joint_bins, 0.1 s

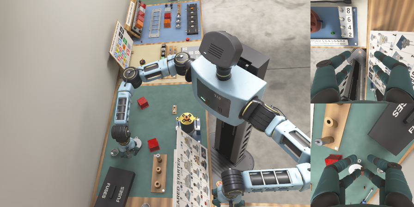R joints 83 40 -92 85 -95 83 -114, 536 -195 927, 2 0 -100, 93 -36 1, 22, tips 19 -19 131, 19 19 131, -19 9 129, -19 -9 128. L joints 138 77 -126 118 -76 95 -6, 396 328 1080, 0 -1 -100, 71 -71 0, 50, tips 19 33 131, 19 -33 132, -19 -33 131, -19 34 131. Torso joints 727. Base. Camera 660 449 2124, -29 -53 -80, -75 64 -16

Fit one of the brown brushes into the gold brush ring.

134 128 130 140 132 134 135 50 128 128 128 128 128 128 128 128 128 128 128 128 128 128 128 128 128 128 128 115 128 128 128 128 128 128 128 128 128 128 128 128 127 128 128 128
